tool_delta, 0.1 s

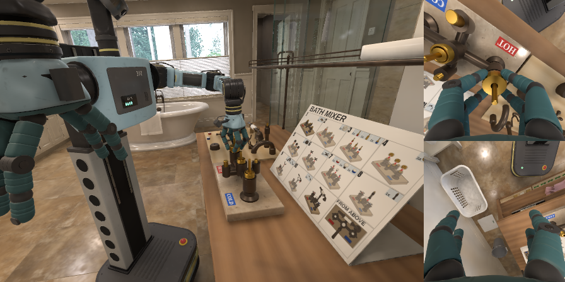R -187 112 212, 0 100 0, 29 0 96, 112, tips 19 -66 131, 19 66 131, -19 66 131, -19 -66 131. L 70 292 685, 1 100 -1, -61 1 79, 19, tips 19 17 130, 19 -18 130, -19 -17 130, -19 18 130. Base. Camera 416, -2 36 93, 100 7 0

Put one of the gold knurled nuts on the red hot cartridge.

R500500500 L500500500500501573485t499491497i500515494m500516494r500485495 B500500500
